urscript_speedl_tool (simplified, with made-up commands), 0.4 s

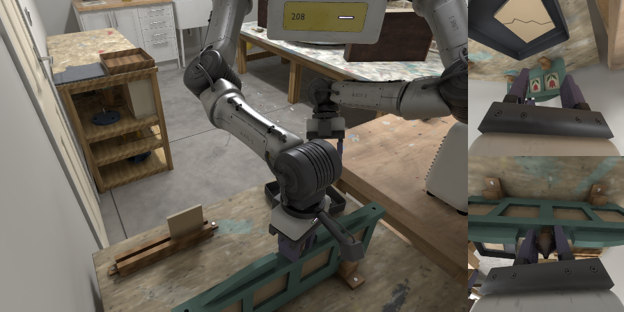R 100 442 339, 0 100 0, -72 0 -69, 30. L 235 471 640, 0 82 -57, 94 -20 -29, 56. Base. Camera 1443, -1 58 81, 100 2 0

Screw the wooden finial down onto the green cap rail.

right: speedl(in_tool([-0.001, 0.000, 0.000, 0.00, 0.00, 0.33]), a=5)
right: rq_move(254)
left: speedl(in_tool([0.000, 0.000, 0.000, 0.00, 0.00, 0.00]), a=5)
left: rq_move(103)
set_base([0.000, 0.000, 0.000])
